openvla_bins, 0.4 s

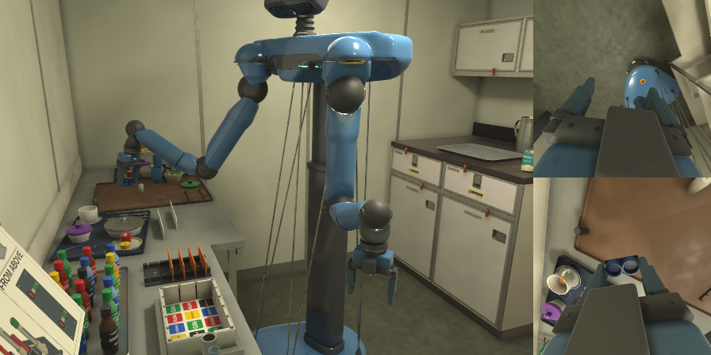R -577 15 1688, -25 93 28, 59 -9 81, 59. L 274 305 1075, 1 96 26, -88 -12 46, 94. Base. Camera 1445, -1 -96 -26

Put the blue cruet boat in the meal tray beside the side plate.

137 160 41 129 85 112 147 128 128 128 128 128 128 255 128 128 128
